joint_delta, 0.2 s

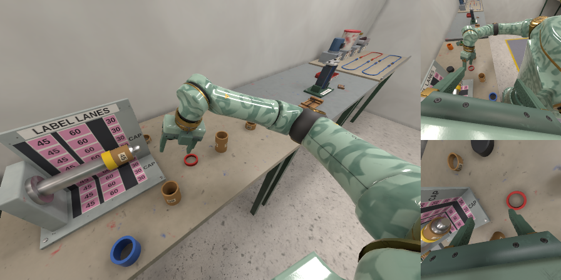R joints 83 31 -67 106 -139 101 47, 531 -63 97, 22 33 -92, -12 -93 -36, 76. L joints 74 57 -6 131 -84 102 -47, 329 170 366, 11 -85 -52, -98 0 -21, 110. Torso joints 251. Base. Camera 180 -33 450, 67 -29 -68, -40 -92 0

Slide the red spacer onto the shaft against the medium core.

R530506438518453521474500 B500500500
